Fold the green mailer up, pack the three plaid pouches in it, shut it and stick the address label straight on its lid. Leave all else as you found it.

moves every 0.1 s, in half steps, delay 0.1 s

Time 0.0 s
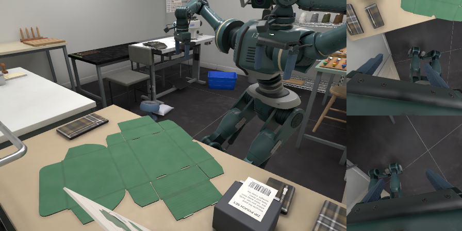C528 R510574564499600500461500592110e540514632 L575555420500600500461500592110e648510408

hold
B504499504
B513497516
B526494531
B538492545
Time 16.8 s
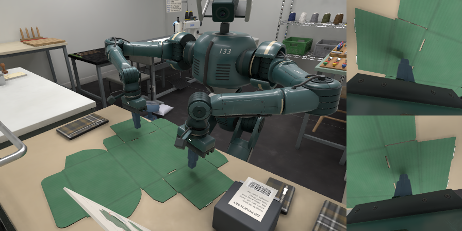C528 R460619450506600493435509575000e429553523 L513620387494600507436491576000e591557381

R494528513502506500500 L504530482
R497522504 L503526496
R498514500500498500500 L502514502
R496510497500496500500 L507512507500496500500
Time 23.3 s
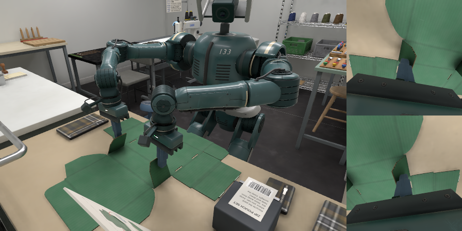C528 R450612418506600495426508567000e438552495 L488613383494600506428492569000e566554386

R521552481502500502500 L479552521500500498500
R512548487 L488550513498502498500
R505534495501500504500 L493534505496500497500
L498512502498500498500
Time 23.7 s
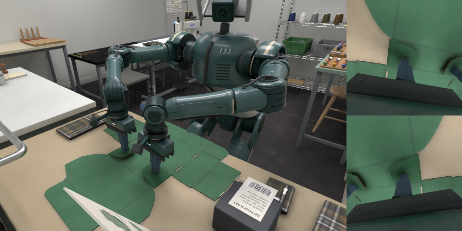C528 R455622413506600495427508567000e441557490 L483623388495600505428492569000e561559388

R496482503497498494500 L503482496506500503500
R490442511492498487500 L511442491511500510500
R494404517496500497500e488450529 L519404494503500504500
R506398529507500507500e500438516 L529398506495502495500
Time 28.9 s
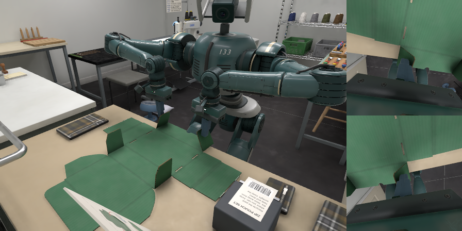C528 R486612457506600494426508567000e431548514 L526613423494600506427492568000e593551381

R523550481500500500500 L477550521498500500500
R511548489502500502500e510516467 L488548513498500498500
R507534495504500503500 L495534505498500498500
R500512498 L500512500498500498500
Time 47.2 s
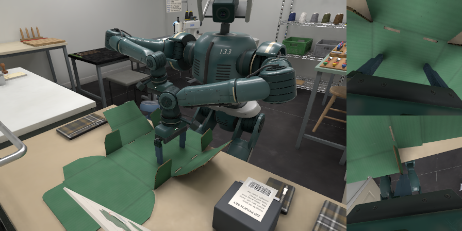C528 R486607466507599508426500567000e432544516 L497625410500600500434500425109e565552386

hold
L498504500
hold
R500500500
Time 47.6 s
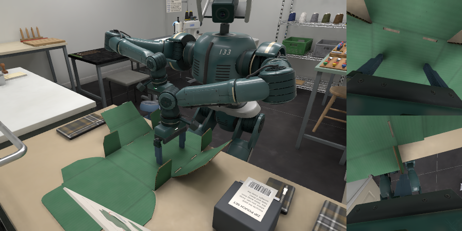C528 R487609467508599508426500567000e431545516 L496625410500600500434500425109e565551386

L502504500500500500500
hold
R498502502500498500500 L502506500
R495502505500494500500 L502510500
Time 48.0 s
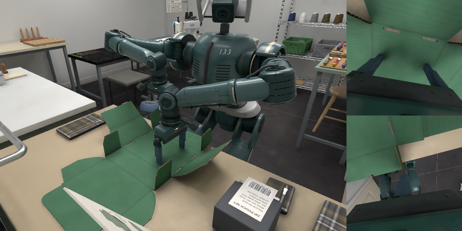C528 R487609467507599508426500567000e431545516 L496625410500600500434500425109e565551386

R493500505500494500500 L502514500
R496500503 L502516500
R496498497
R495494493
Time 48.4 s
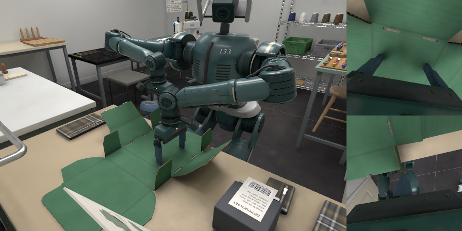C528 R486609468507599508424500565000e431545518 L496625410500600500434500425109e565552386

R491490489
R490488487
R488486484
R484486482
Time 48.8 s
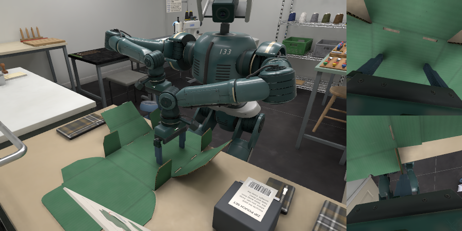C528 R485607466507599508424500565000e431544518 L496625410500600500434500425109e565552386

R481488479e504488497
R481492479
R481494477
R483498478
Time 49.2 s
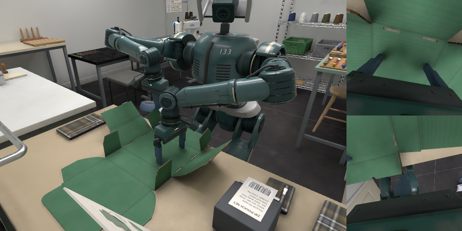C528 R482603462507599509424500564000e432542517 L496625410500600500434500425109e565552386

R486502482
hold
R495506495
hold
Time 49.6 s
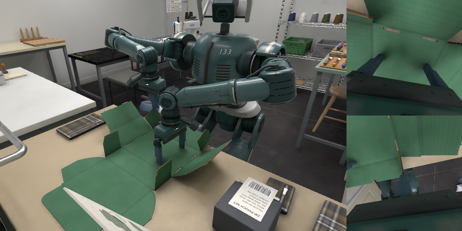C528 R479602460507599509424500564000e432542516 L496625410500600500434500425109e565552386

hold
R491506489
R482504482
R475506473500500502500
R472508468
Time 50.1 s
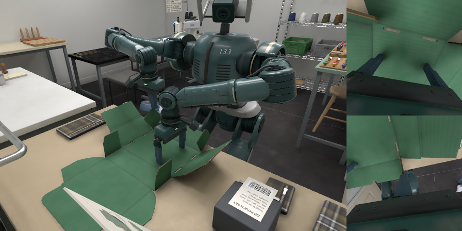C528 R478601458507599508424500564000e432542516 L496625410500600500434500425109e565552386

R470512466
R472516466
R474522468
R475524473
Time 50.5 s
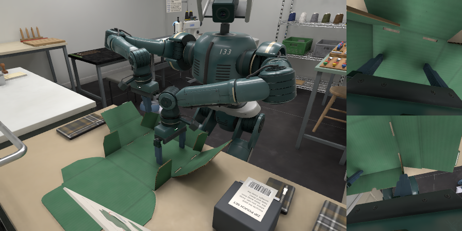C528 R472602451507599508424500564000e433543512 L496625410500600500434500425109e565552386

R479526479
R484524484
R489524489
R495522493 L502512500
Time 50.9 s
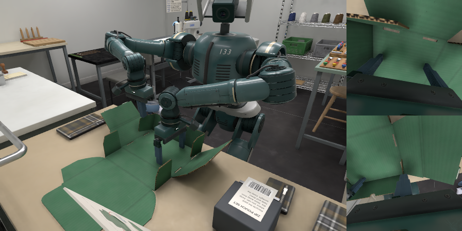C528 R468605446507599508424500565000e433545510 L496625410500600500434500425109e565552386

L502488500500496500500
L502456498500494500500
L501418496
L502400500
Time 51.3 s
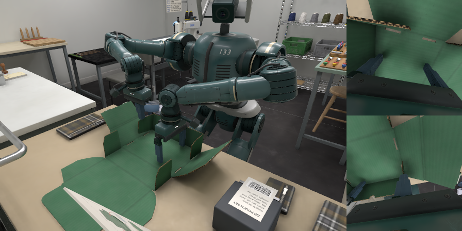C528 R467605445507599508424500565000e433546509 L497621410500600500436500424110e566550386

L510416513
L521440527
L528474536
L530504536e514490498
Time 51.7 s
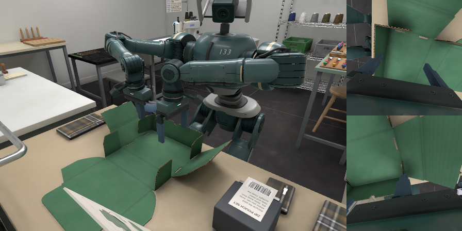C528 R467605445506600508424500565000e433546509 L499603413500600500436500423110e569541387

R501516504 L519544523e503510496
L505576505e491534495
L497590496e487544494
L493584493e484538498
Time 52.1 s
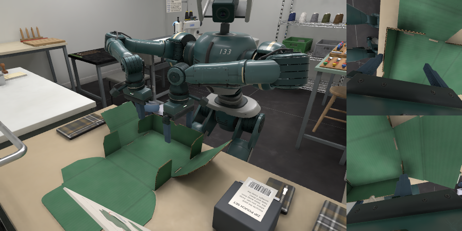C528 R467605445506600508424500565000e433546509 L503611418500600500436500423110e570543386

L493568493504500497500e486536498
L493550491507500495500
L495532493507500495500
L498528498507500493500
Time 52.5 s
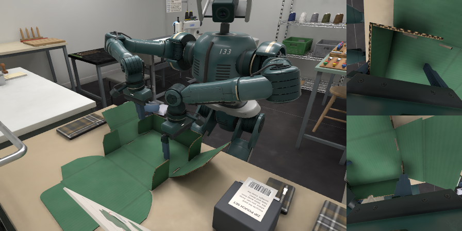C528 R467606445506599508424500565000e433546509 L502624416502600503436503423109e567551386

hold
hold
R497484496500500498540 L500528498
R487460488502506498540e506476499
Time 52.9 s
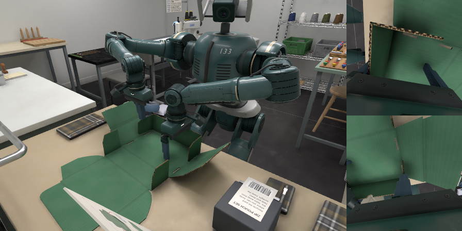C528 R467606445506600507424500565000e433546509 L502624416502600502436503423108e567551386

R470456468502536502540 L500528498
R458472452501566504540
R452488447499582506540
R452500447499586506540
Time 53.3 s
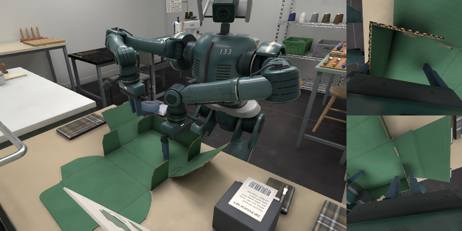C528 R462598439507600506443499582030e435542507 L502624416501600502436502423108e567551386

R452504449501586506540e514490474
R452506449501586506535e516488470
R452506449499586508500
R452510449499584508500
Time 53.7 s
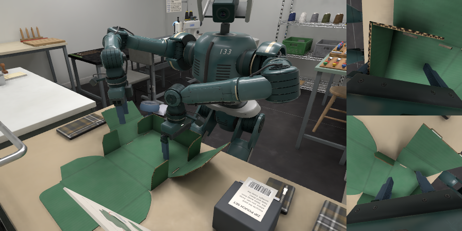C528 R452598429505600502505498600066e438540501 L501624416501600501436502423108e567551386

R454526452501582506500
R457546456499574506500
R472568470499544504500
R488580486500516502500
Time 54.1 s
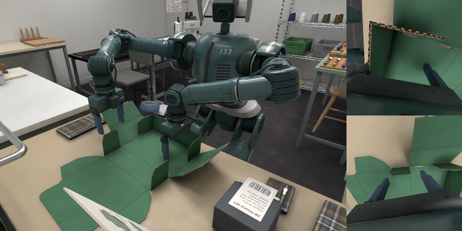C528 R443602419501600500562500579083e441542493 L501624416501600501436502423108e567551386

R497574496
R498556498
R496530497
R496512497
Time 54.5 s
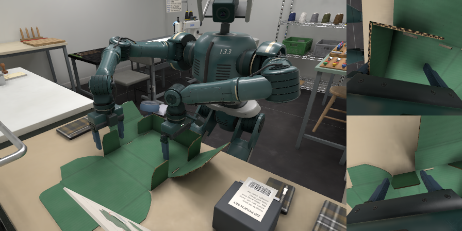C528 R442617417500600500567500574083e441549491 L501624416501600501436502423108e567551386

hold
hold
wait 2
R497504496
R497506496
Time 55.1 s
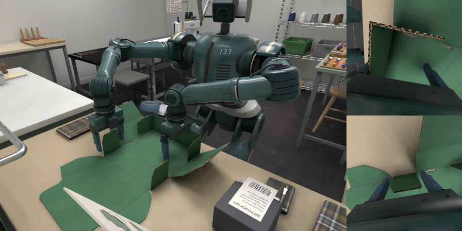C528 R441618417500600500567501574083e441550491 L501624416501600501436502423108e567551386

R497506496
hold
hold
R504498503
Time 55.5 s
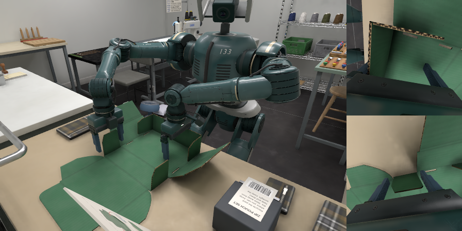C528 R441618417500600500567501574083e441550491 L501624416501600501436502423108e567551386

R509490507502498498500
R509486509
R507486509
R507484509
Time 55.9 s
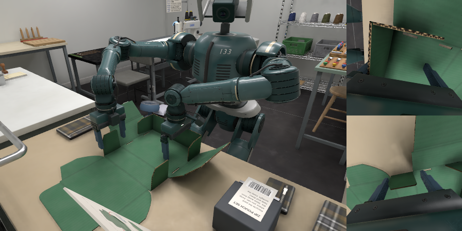C528 R443615419500600500567500575084e441548492 L501624416501600501436502423108e567551386

R511482511
R514480516
R520480519e495478520
R525480523e495478520
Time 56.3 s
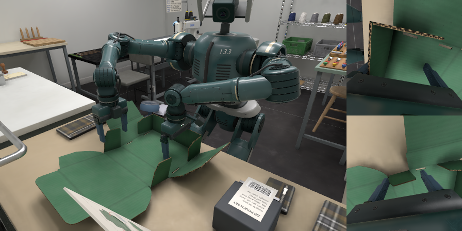C528 R445610421499600499567501574084e439545495 L501624416501600501436502423108e567551386

R530484530e493482525
R531490536e493482525
R535494539
R537500539
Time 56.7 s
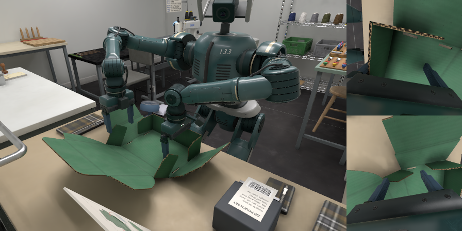C528 R451604427498600498567502575084e438540500 L501624416501600501436502423108e567551386

R537508539
R535516539
R531522536
R526524530
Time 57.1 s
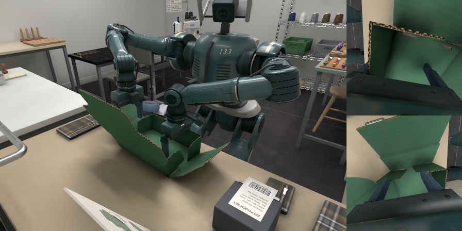C528 R458604436498600498567502575083e436538506 L501624416501600501436502423109e567551386

R519526523
R510526513
R505526507
R505528507504500497500
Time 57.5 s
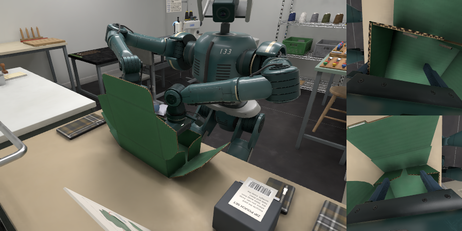C528 R461606439499600498567502575082e435538509 L501624416501600501436502423109e567551386

hold
hold
R503526504504500499485 L500504498504506497500
L499476496500508502500
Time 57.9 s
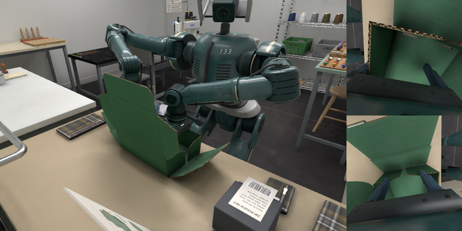C528 R461606439500600499567501574081e435538509 L502625416501600501436501423109e567551386

L498432500500506502500
R501520504 L501400504
L502392502
L502400500e509448511
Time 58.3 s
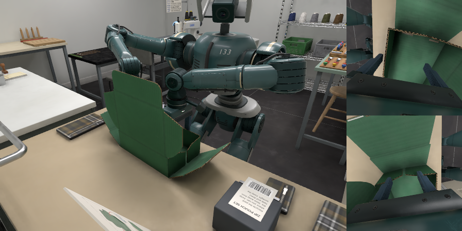C528 R461607439500600499567501574066e435538508 L501609416499600500433500426110e569545386

L500440500
L498480500
hold
hold
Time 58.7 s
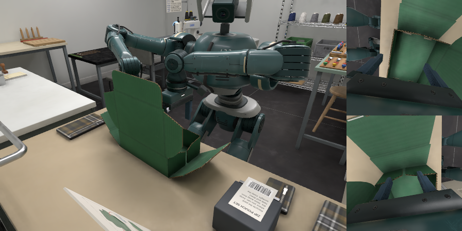C528 R461607439500600499567501574066e435538509 L502598416500600500433500426110e571538387

hold
hold
L498504500
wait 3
L517498478500520500460
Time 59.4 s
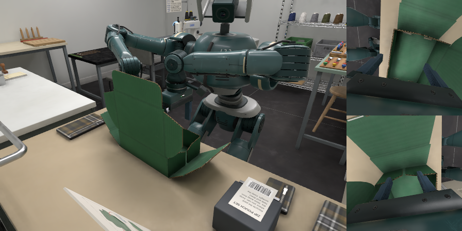C528 R461607439500600499567501574066e435538509 L501598416500600500433500426110e571538387

L536494454500542500460
L553490432500562500460
L565488418498576500462
L572486413498582500500
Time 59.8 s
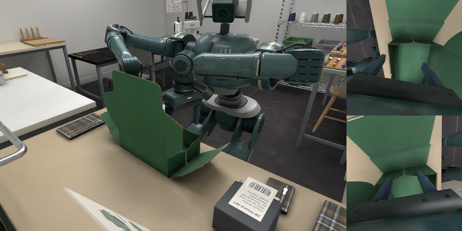C528 R461607439500600499567501574066e435538509 L509597407500600500415500448092e580540384

L572484411500584498500
L572486411500584498500e577510500
L572486411498586500500
L572486413498586500500
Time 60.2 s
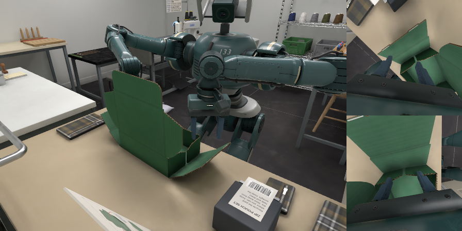C528 R461607439500600499567501574066e435538509 L525593388500600501400500508063e599544383

L570494414498580498500
L555526433498562498500
L536556454500540498500
L520568474500518498500
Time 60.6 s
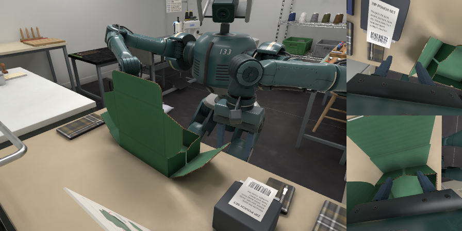C528 R461607439500600499567501574066e435538509 L539593371500600500420500561063e613548384

L505560491500506500500
L484530512501502504500
L466496530505500507500e486494496
L454476542516498518500e492490499
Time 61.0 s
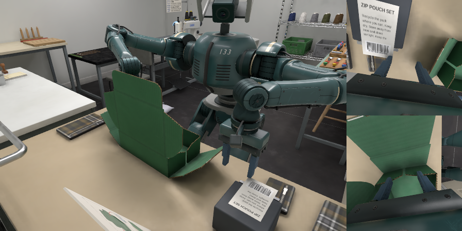C528 R461607439500600499567501574066e435538509 L541605369499600501426498567063e614553384

L445472547526500530500
L441486553537500539500
L434500558544500548500
L436514556546500550500
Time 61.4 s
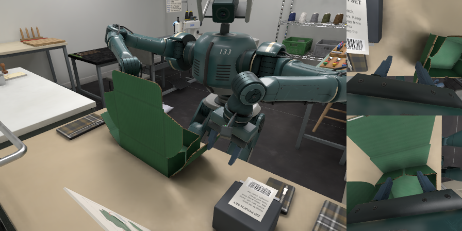C528 R461607439500600499567501574066e435538509 L529600379479596519429471564063e614553384

L438520554544500550500
L441526553539498543500
L443524549526498530500
L444514545510498515500e475510493
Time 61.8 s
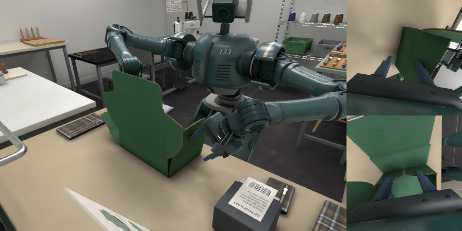C528 R461607439500600499567501574066e435538509 L516604391448572547447430548063e617563385

L449502538494494501500e467488490
Re501502496 L461496519475490489500
L471500506460486479500e461458491
L476504497451486473500e449452491
